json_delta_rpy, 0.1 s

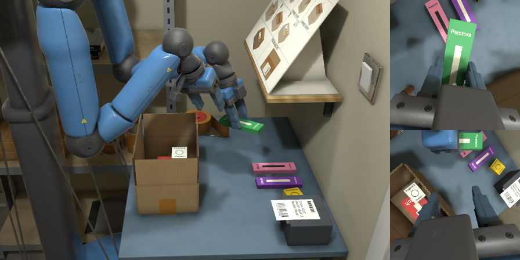R 394 -67 290, 38 26 -89, 84 -49 22, 55. L 497 28 180, 34 -18 -92, -61 -79 -7, 38. Base. Camera 311 -1073 834, 4 85 -53, 100 -4 1

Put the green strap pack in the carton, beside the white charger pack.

{"right": {"position": {"x": 6.4, "y": -9.8, "z": 3.9}, "rotation": {"roll": 1.4, "pitch": 0.5, "yaw": -2.8}}, "left": {"position": {"x": -20.0, "y": -10.5, "z": 17.3}, "rotation": {"roll": 0.4, "pitch": -0.1, "yaw": -5.5}, "grip": 0.01}}
